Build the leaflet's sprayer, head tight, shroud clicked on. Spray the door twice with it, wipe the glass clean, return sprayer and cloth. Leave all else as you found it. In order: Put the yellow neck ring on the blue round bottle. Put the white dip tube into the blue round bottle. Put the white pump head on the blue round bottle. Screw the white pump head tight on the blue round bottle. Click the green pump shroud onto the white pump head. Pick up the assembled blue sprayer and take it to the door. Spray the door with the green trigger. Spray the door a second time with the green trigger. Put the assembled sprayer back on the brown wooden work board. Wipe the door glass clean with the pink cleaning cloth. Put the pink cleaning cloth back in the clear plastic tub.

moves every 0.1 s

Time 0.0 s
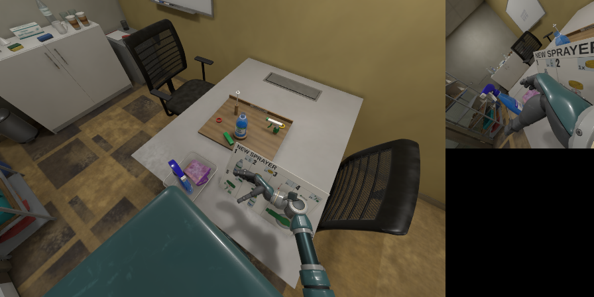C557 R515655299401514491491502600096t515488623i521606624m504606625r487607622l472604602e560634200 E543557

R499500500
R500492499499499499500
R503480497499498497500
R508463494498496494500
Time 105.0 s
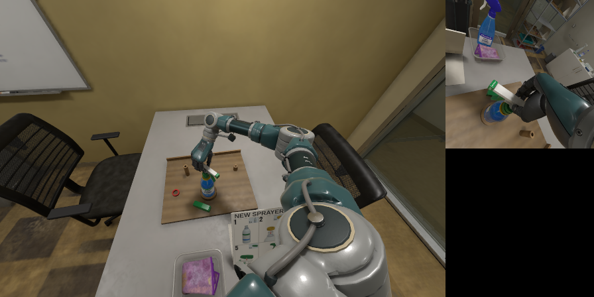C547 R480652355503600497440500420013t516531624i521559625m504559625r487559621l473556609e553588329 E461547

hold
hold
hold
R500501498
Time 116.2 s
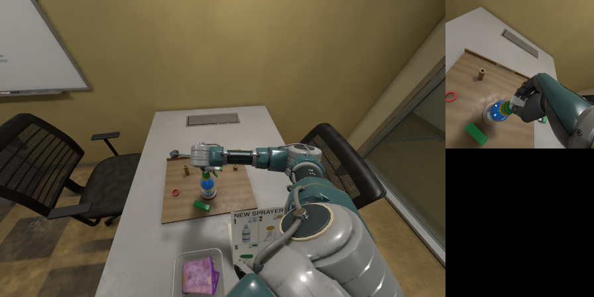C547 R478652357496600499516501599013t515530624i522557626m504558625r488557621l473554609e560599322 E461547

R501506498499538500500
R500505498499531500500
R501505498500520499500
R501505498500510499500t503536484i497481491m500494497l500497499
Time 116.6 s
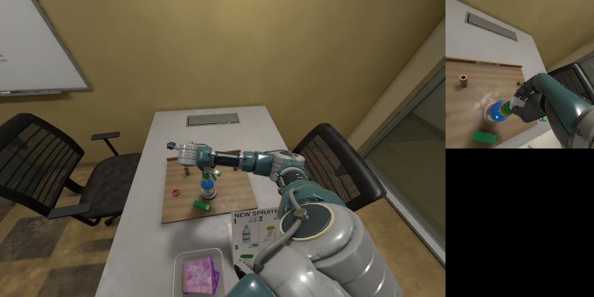C547 R479652357496600501549501587013t514529624i522556626m504558625r488558621l473555609e550606321 E461547

hold
R501506498500502500500
R500505497
hold
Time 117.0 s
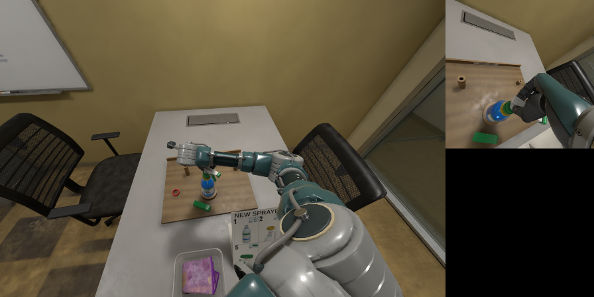C547 R479652358496600501551501586013t514530624i516558625m504558624r488558621l472554609e549606321 E461547

hold
Rt503528489i503482493m501494498
R500504497t501511497i502493498m500498499r500499500l500499500
R500503497t500499500i499500500m500501500r500501500l500501500
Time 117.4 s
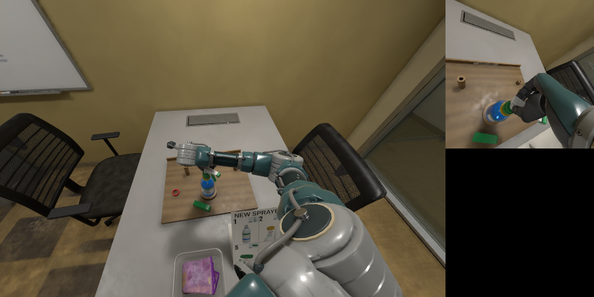C547 R479652357496600501552501586014t514529624i518558626m504558625r487558621l472554609e549606321 E461547

R500502497i499501500l500502500
R500501497t500499500i499502500m500502500r500502500l499502500
R500498497t500499500i499502500m500503500r500503500l499503500
R500493496t500496499i499506499m500506500r500507500l500505500
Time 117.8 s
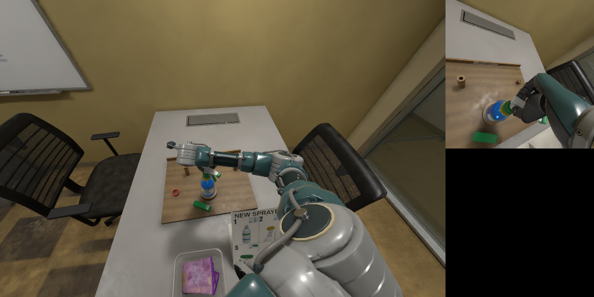C547 R479652357496600500552502586018t514528624i516561626m503561625r487560621l471556609e549606320 E461547

R499488496501498500500t500491500i501513499m500511501r500510500l501516500
R498485496502489499500t501492500i503512499m500511500r500511500l500515501
R498486496502477499500t501495500i503508500m501508500r500509500
R500491496501464500500t501499500i503503500l501508500e535475503
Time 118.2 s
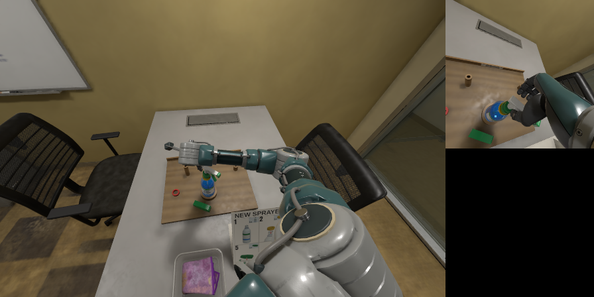C547 R478647356497600502532499595038t515520624i519573625m504573625r487572621l471572610e553603321 E461547

R501495496500454500500
R501498496500449500500i502500500
R500499496500448501500
R500500497500448501500
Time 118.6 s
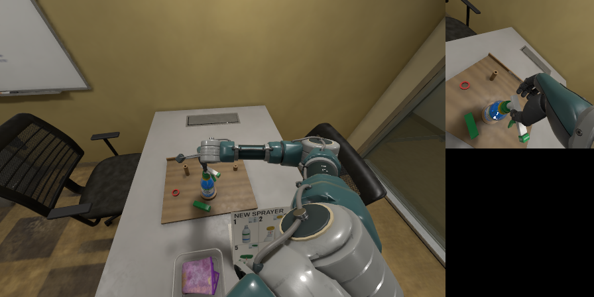C547 R478646355497600499473500596039t515520624i521574625m504573625r487574621l473576609e569591321 E461547

R500499497500448501500
R500499498500453501500e520469499
R500498499500458502500
R501499500500461501500
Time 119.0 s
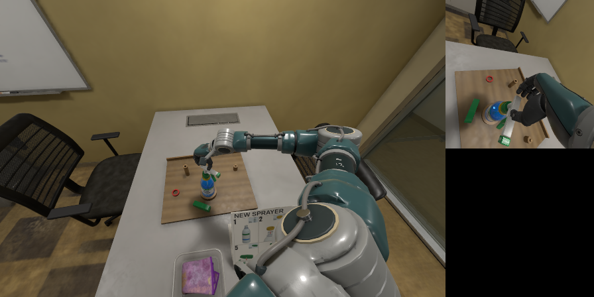C547 R478646354499600497419501559039t515520624i521574625m504573625r487574621l473576609e576580321 E461547

R501499499500463501500
R501499499500463501500
R500499499500462501500
R500499499501459501500
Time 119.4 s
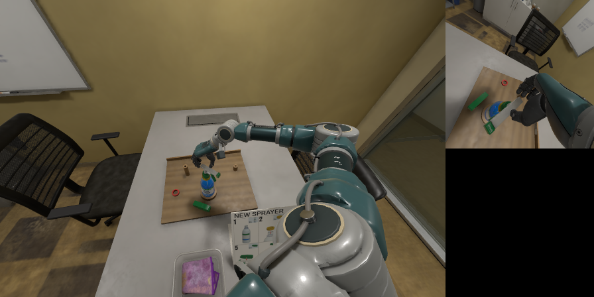C547 R479646354500600496401501510039t515520624i521574625m504573625r487574621l473576609e575579322 E461547

R500499499501456501500
R501499499500453500500
R500500499500450500500
R500502499500451500500
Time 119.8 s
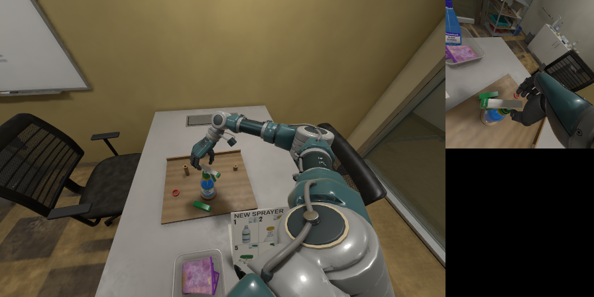C547 R479646354502600497419499442039t515520624i521574625m504573625r487574621l473576609e563585326 E461547

R500505499501456500500e459508513
R501510499501469499500e468505509
R501514499501482499500e479506504
R501512498500492499500e488505501
